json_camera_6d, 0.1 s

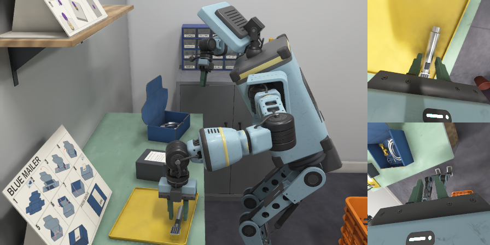R 100 -202 2037, -12 99 -2, 28 6 96, 30. L -17 289 1206, 1 93 37, 99 4 -13, 33. Base. Camera 751, 0 -93 -37
{"right": {"position": [0.100, -0.202, 2.037], "rotation": [-0.951, -0.110, 0.288, 0.283, 0.058, 0.957], "gripper": 0.030}, "left": {"position": [-0.017, 0.289, 1.206], "rotation": [0.139, -0.370, 0.918, 0.990, 0.043, -0.133], "gripper": 0.033}, "base": [0.000, 0.000, 0.000]}

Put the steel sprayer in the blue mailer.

{"right": {"position": [0.100, -0.202, 2.037], "rotation": [-0.951, -0.110, 0.288, 0.283, 0.058, 0.957], "gripper": 0.030}, "left": {"position": [-0.017, 0.301, 1.211], "rotation": [0.140, -0.369, 0.919, 0.990, 0.045, -0.132], "gripper": 0.034}, "base": [0.000, 0.000, 0.000]}
